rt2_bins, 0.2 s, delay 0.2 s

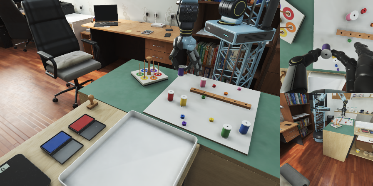R 580 358 953, 0 1 -100, -73 68 0, 27, tips 0 -26 175, 30 95 176, 0 24 177, -30 95 176. Base. Camera 1014 1182 1390, -19 -81 -56, -97 24 -2

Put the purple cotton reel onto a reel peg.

0 140 87 137 128 128 125 235 128 128 128 128 128 128 128 128 128 128 128 128 128 128 128
